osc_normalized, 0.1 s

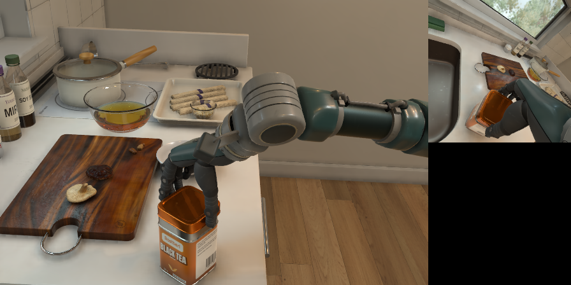R 430 -463 981, 8 1 -100, 80 -59 5, 76, tips 15 3 126, 21 95 127, 4 94 126, -12 93 122, -28 94 107. Camera 375 98 1399, 3 -88 -48, -100 -5 3

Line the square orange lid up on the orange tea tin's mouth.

[0.002, -0.003, -0.003, 0.007, -0.001, 0.001, -0.28, 0.000, 0.000, 0.000, 0.000, 0.000, 0.000, 0.000, 0.000, 0.000, 0.000, 0.000, 0.000, 0.000, 0.000, 0.000]
